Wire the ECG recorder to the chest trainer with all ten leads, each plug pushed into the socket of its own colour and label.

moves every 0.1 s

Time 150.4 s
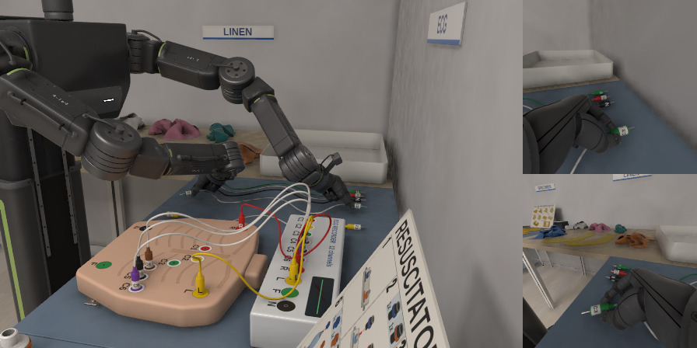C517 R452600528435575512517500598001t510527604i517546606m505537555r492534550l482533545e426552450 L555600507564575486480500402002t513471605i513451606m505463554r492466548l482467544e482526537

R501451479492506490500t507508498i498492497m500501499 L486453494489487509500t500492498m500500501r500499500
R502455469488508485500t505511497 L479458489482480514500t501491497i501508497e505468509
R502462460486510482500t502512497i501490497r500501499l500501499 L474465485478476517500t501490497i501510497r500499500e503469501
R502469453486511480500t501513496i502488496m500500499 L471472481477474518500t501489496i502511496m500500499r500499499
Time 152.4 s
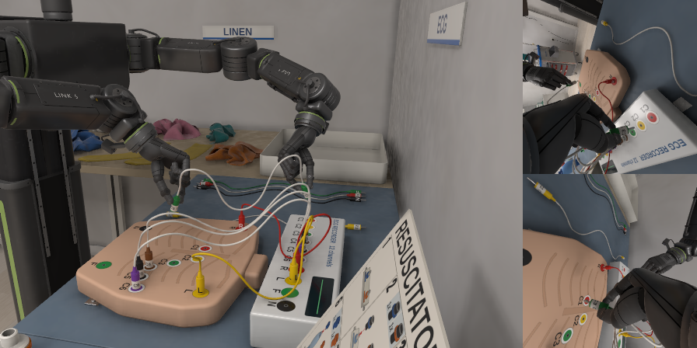C517 R459574439526583451580510559002t515528604i515547606m506537553r492536548l482535543e385518389 L521572456532576443595471514002t513471605i513451606m505462553r492464547l482465543e483514537

R500512455484511480500e476518496 L498503469476474518500
R500518465486510483500 L500510475479477515500
R500525476489507487500 L501519483484482512500
R500527486493504492500 L501523490490488507500
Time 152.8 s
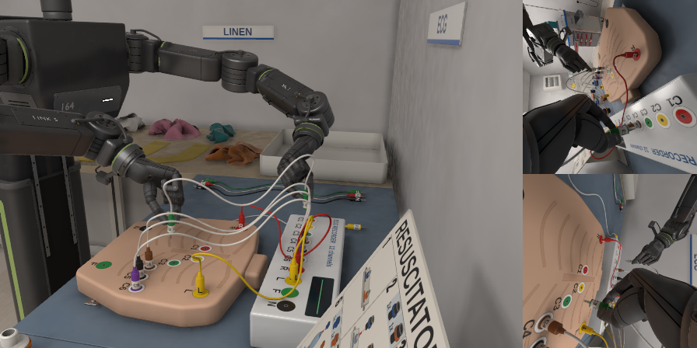C517 R460579426534569436587502549002t515528604i515547606m506537553r492536548l482535543e379524388 L521574447535567435591494542002t513471605i513451606m505462553r492464547l482465543e483523539

R499524493t501511497i501487496r499500499l500500499 L501522496
R499517498t500507498i500491497 L500516499t502490497i501509497
Rt500506498i499492497m500500501r500500501l500500501 Lt502494498i501506498m500501501
Rm500500502 Lt502493498m500501502r500500501l500501501
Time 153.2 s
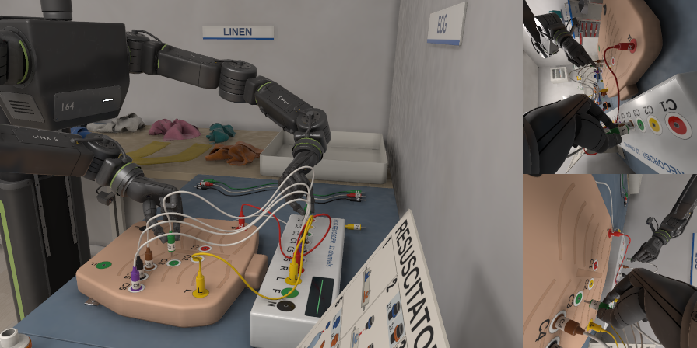C517 R460585424536565433588501548003t515527605i514547606m506537553r491536547l482535543e378528389 L521580445537565434588498547002t514471605i513450606m505462553r492464547l482465543e481528538

Rr500499502 Lt501493498l500501502
Ri501493498m500500502l501499501 Lm500500502r500501502
hold
L498499501
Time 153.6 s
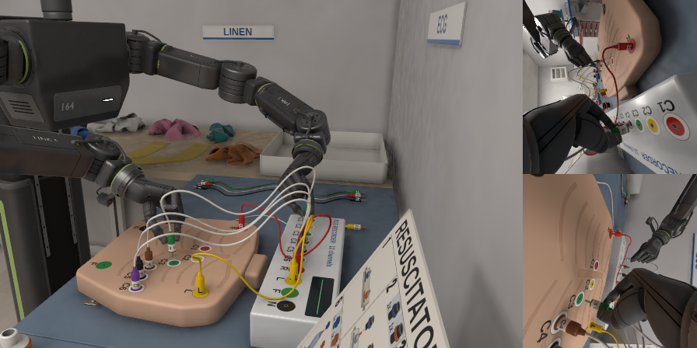C517 R460585424536565433588501548003t515527604i513548606m506537556r491535549l482534545e378529389 L521581445537565434588498547002t514471605i513450606m505463555r492465549l482466545e481529538

hold
hold
R500499502
hold
hold
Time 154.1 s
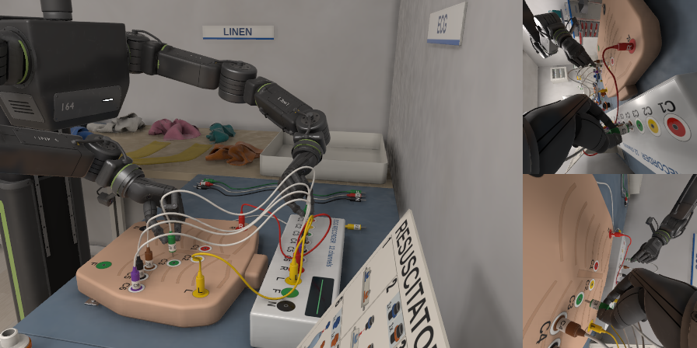C517 R460585424536565433588501548003t515527604i513548606m506537556r491535549l482534545e378529389 L521581445537565434588498547002t514471605i513450606m505462556r492465549l482466545e481528538

hold
R500502501498500500500 L500501502499500499500
R501505502496500500500 L500504502499500497500
R501506502496500500500 L500505502t499493498
R500505501 L499505502
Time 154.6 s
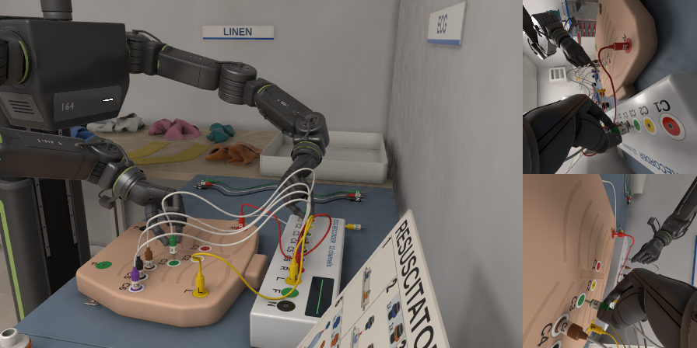C517 R461587424536563431588502548003t515527604i513548606m506537556r491535549l482534545e380530389 L522582445538564433588496547002t514471605i513450606m505462556r492465549l482466545e481529538

R499505501 L499504501
R499504501 L499504501
R499504501t499507498r500500501l500500501 L499503501
L499503501
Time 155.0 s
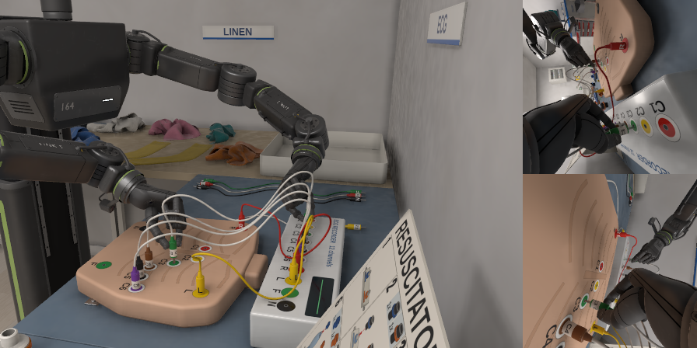C517 R460588424536563431588502548003t514527604i513548606m506537556r491535550l482534545e380531390 L522583445538564433588496547002t513471605i513450606m505462556r492465549l482466545e481530538

hold
R500501501 Lt501493498i501508498
Lt502492498i501509497
Lt503491498i502511497m500500499r500499499
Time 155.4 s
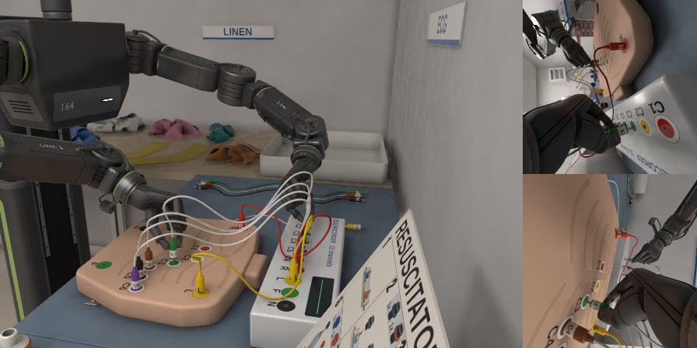C517 R460589424536563431588502548003t514527604i513548606m506537556r491535550l482534545e380531390 L522584445538564433588496547002t512470604i513450606m505462556r492465549l482466545e481530537

Lt503490497i502512496m500500498l501500499
Lt503488497i502513496r500499498
Lt503487496i502514495m500500498l500499498
L499498501
L499495501
